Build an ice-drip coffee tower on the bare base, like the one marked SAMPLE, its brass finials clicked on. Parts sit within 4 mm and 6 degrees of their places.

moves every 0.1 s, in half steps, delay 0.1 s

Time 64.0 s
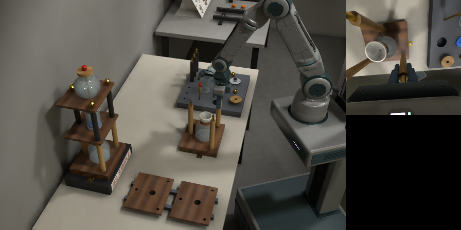C540 R549802623500600500528500596021e592668604

R500512500
R500512500
R502510501
R502510501
hold
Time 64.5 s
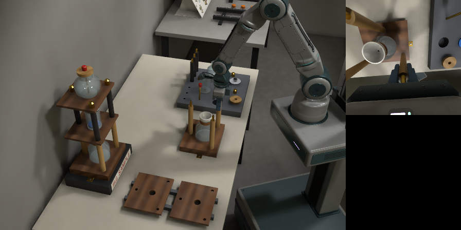C540 R550805623500600500528500596021e590669604

R501504498
R500500500
hold
R500500500
hold
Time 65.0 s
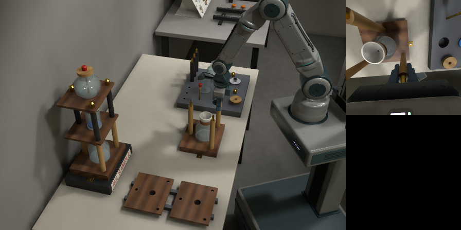C540 R550805623500600500528500596021e589669605

hold
hold
R500500500500500500515
hold
hold
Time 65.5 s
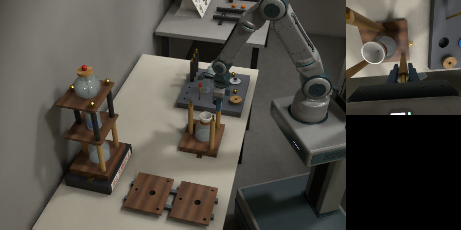C540 R550805623500600500528500596036e589670604

hold
R500492500
R501470498
R500442500
R500410500
R494398492
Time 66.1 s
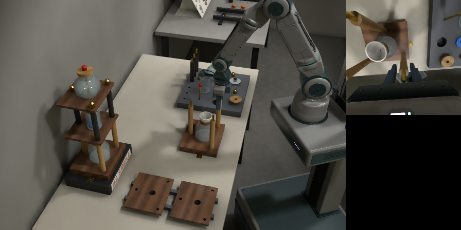C540 R550799623500600500528500596036e594667603

R476414470
R456448447
R437492426
R429520416
R427536409
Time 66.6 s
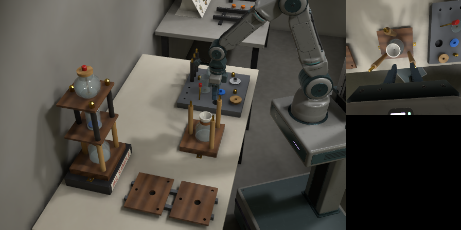C540 R542783614500600500528500596036e603662597

R427536411500500500540
R427536411499500502540
R427534411499500502540
R427534411498500501515
R427534411
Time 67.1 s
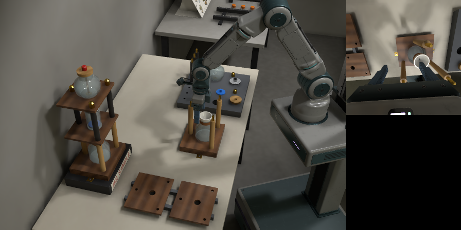C540 R524792591500600501528499596087e587671588

R427536411
R429536411
R429534411
R427534411
R427534411
